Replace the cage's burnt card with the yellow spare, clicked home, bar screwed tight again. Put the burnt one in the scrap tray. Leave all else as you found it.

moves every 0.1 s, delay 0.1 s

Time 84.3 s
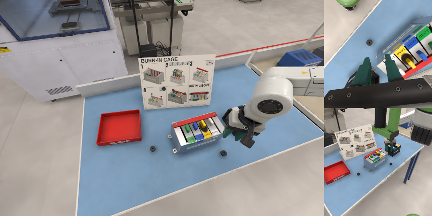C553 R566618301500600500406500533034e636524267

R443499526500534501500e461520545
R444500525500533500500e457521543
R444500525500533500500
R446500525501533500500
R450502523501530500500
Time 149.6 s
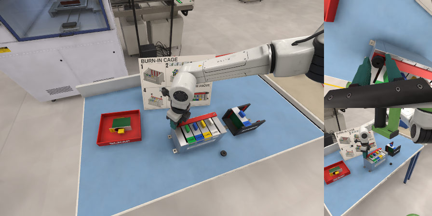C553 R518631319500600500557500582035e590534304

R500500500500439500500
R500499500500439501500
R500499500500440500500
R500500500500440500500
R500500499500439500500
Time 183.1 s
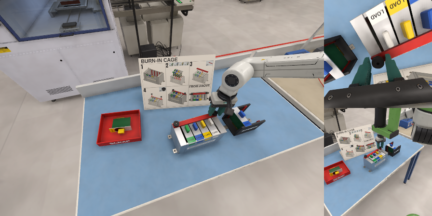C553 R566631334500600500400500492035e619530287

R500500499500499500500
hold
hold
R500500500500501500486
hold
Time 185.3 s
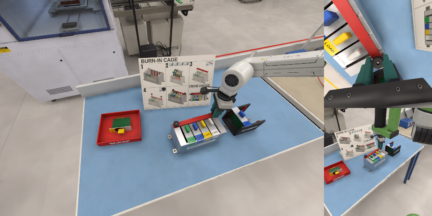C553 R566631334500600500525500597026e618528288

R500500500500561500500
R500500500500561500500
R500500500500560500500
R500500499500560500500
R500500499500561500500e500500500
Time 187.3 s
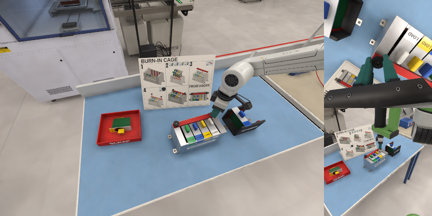C553 R566631334500600500447500415026e614522290

hold
hold
hold
R500500500500496500500
R500500500500475500500
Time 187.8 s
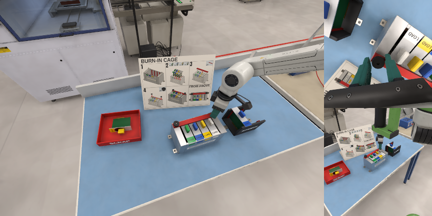C553 R566631334500600500447500415035e614522290

R500499499500453500500
R500499499500442500500
R500500499500440500500
R500500500500439500500
R500499500500439500500
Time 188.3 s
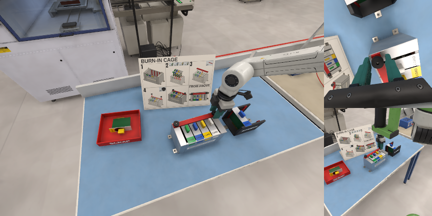C553 R566631334500600500534500406035e616524289

R500500500500440500500
R500500500500440500500
R500500500500439500500
R500500500500439500500
R500500500500440500500
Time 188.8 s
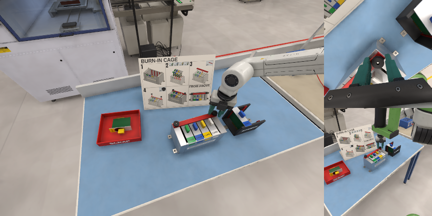C553 R566631334500600500600500490035e617527289

R500499500500440500500
R500499499500440500500
R500500499500440501500
R500500500500439501500
R500500500500439500500
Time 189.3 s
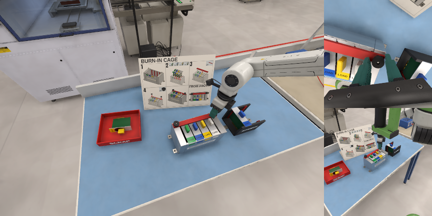C553 R566631334500600500553500585035e618528288

R500500500500440500500
R500500500500440500500
R500499500500440500500
R500499500500439500500
R500499500500439500500
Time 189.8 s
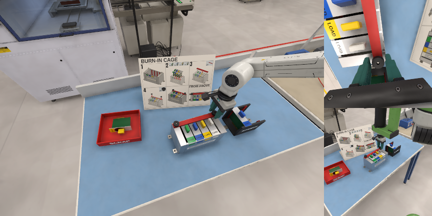C553 R566631334500600500457500590035e618529287

R500500500500440500500
R500500499500440500500
R500500499500443500500
R500500500500464500500
R500500500500487500500
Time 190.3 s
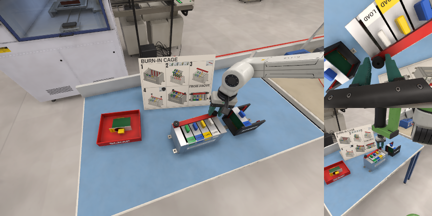C553 R566631334500600500400500496035e619530287

hold
hold
R500499500500500500486
hold
hold
hold
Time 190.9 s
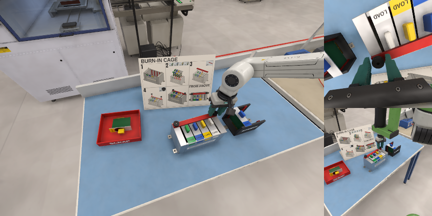C553 R566631334500600500400500491028e619530287

hold
R500500499500500500492
R500500500500504500500
R500500500500525500500
R500500500500548500500
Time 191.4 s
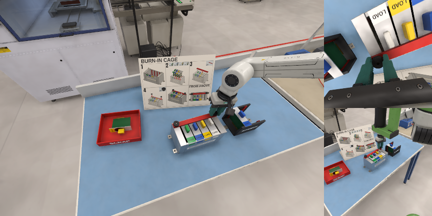C553 R566631334500600500400500497025e619530287

R500500500500558500500
R500500500500560500500
R500500500500560500500
R500500500500560500500
R500500500500561500500
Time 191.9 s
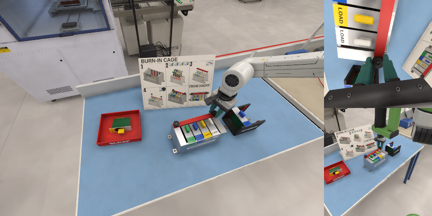C553 R566631334500600500459500591025e618529287

R500500500500561500500
R500500500499560500500
R500500500499560500500
R500500500500561500500
R500500500500561500500
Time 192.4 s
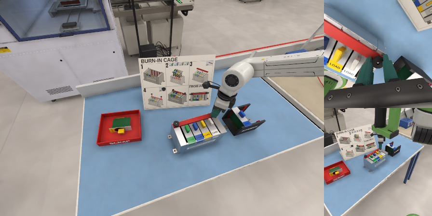C553 R566631334500600500564500577025e618527288

R500500500500561500504
R500500500500560500500
R500500500500560500500e499500501
R500500500500561500500
R500500500500561500500
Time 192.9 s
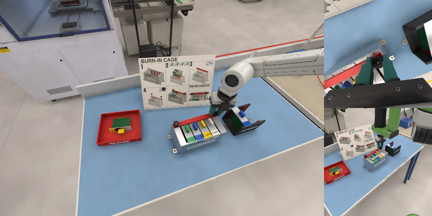C553 R566631334500600500599500487025e617526288

R500500500500560500500
R500500500500560500500
R500500500500561500500
R500500500500561500500
R500500500500560500500
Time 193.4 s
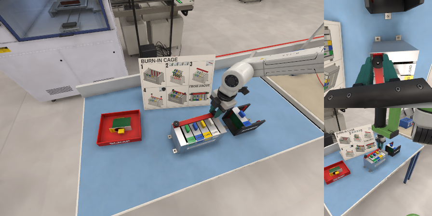C553 R566631334500600500521500402025e616524290

R500500500500560500500
R500500500500557500500
R500500500500536500500
R500500500500513500500
hold
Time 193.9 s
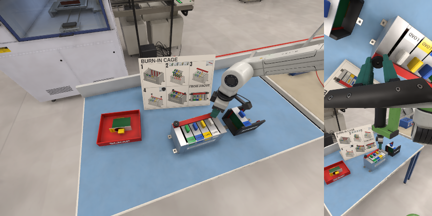C553 R566631334500600500447500415025e614522291

hold
R500500500500500500510
hold
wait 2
R500500500500496500500
R500500500500475500500
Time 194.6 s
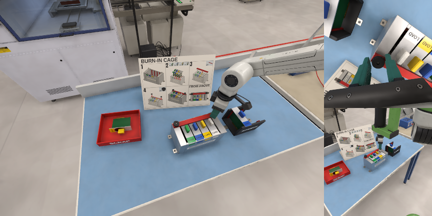C553 R566631334500600500448500415035e614522291

R500499499500453500500
R500499499500442500500
R500500499500440500500
R500500500500440500500
R500499500500440500500
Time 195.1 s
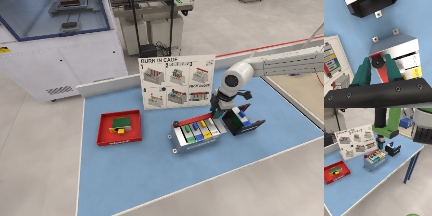C553 R566631334500600500534500406035e616524289

R500500500500440500500
R500500500500439500500
R500500500500439500500
R500499500500440500500
R500500500500440500500
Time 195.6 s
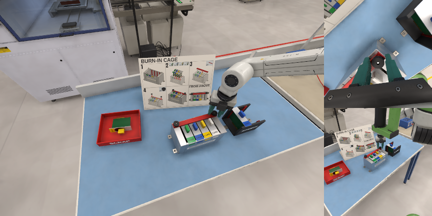C553 R566631334500600500598500479035e617526289

R500500500500440500500
R500500500500440500500
R500499500500440500500
R500499500500439500500
R500500499500439500500
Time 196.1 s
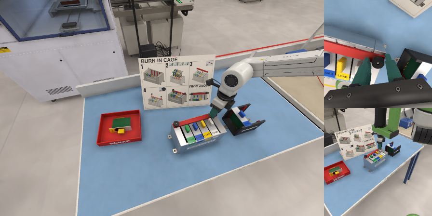C553 R566631334500600500553500585035e618528288

R500500499500440500500
R500500500500440500500
R500500500500440500500
R500500500500440500500
R500499500500439500500
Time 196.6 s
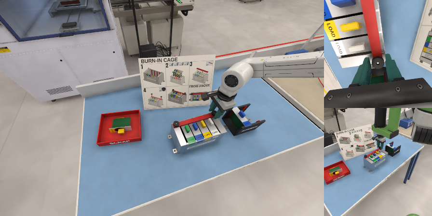C553 R566631334500600500448500585035e618529287

R500499500500443500500
R500500500500464500500
hold
hold
hold
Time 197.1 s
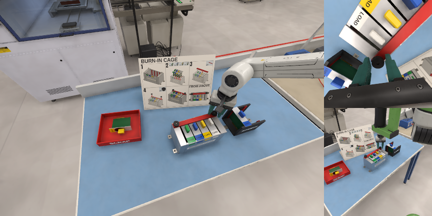C553 R566631334500600500407500536035e619530287

R500499499500500500475
hold
hold
hold
hold
hold
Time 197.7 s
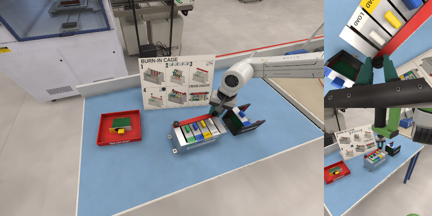C553 R566631334500600500407500536026e619530287

R500500500500512500500
R500500500500533500500
R500500500500549500500
R500500500500554500500
R500500500500554500500
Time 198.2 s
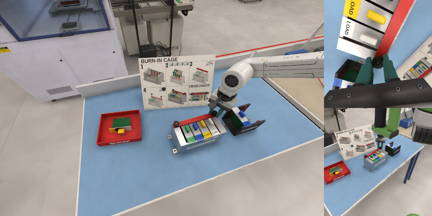C553 R566631334500600500437500577026e618529288

R500500500500554500500
R501500500500554500500
R501500500500554500500
R501500500500555500500
R500500500500555500500
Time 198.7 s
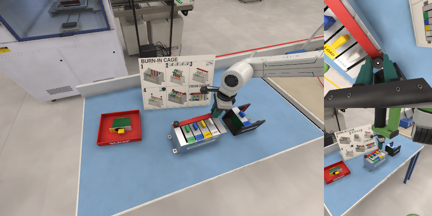C553 R566631334500600500521500598026e618528288

R500500500500554500500
R500500500500554500500
R500500499500554500500
R500500499500555500500e500500500
R500500499500555500500
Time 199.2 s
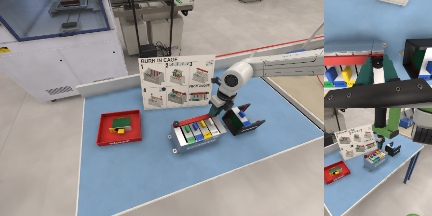C553 R566631334500600500597500525026e617527289

R500500499500554500500
R500500499500554500500
R500500499500554500500
R500500499500552500500
R500500500500549500500
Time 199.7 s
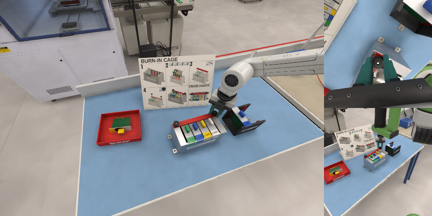C553 R566631334500600500580500440026e616526289

R500500500500543500500
R500500500501535500500
R500500500500527500500
R500500500500520500500
R500500500500514500500
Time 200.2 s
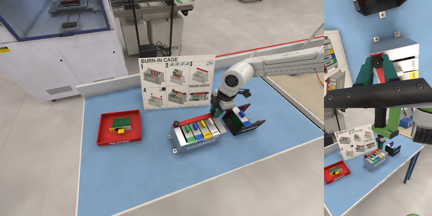C553 R566631334500600500517500402026e616524290

hold
hold
hold
R500499500500507500500
R500499500500513500500
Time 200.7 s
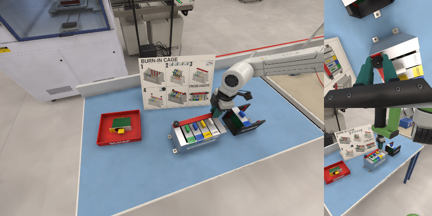C553 R566631334500600500508500400025e615524290

R500499500500516500500
R500499500500516500500
R500499500500517500500
R500499500500517500500
R500499500500511500500
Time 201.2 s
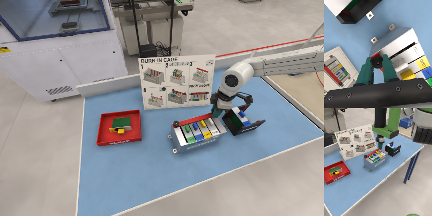C553 R566631334500600500480500402024e615523290

R500500500500505500500
hold
hold
R500499500500502500521
hold
hold
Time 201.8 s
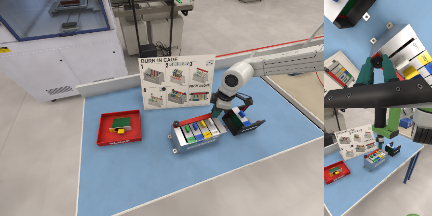C553 R566631334500600500474500403024e615523290

hold
hold
hold
hold
hold
R500492499
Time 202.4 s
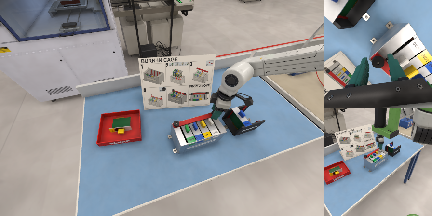C553 R566631334500600500473500404045e615523290

R500477499e505487495
R501465496
R503461492
R505462484
R508465475
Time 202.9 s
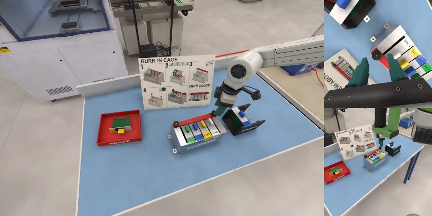C553 R566619332500600500473500404045e617514287

R510470467
R512473461e524483467
R512478462e524489467
R510483469e518492473
R505489481e511496483
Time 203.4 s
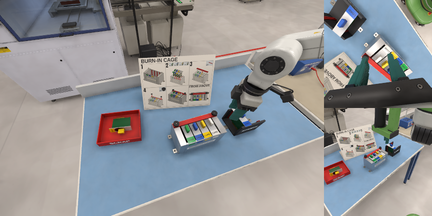C553 R572602314500600500473500404045e629500269

R502496492e505501493
hold
hold
hold
hold
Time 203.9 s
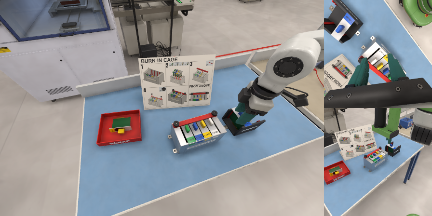C553 R573600311500600500473500404045e630500267

hold
R500499499
hold
hold
R500500500
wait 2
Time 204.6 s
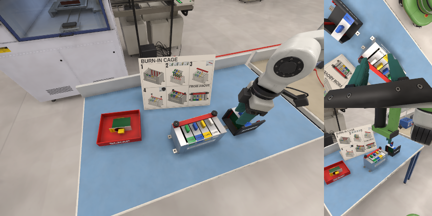C553 R573600310500600500473500404045e630500267

hold
hold
hold
hold
hold
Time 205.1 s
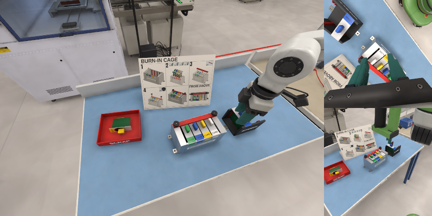C553 R573600310500600500473500404045e630500267

done
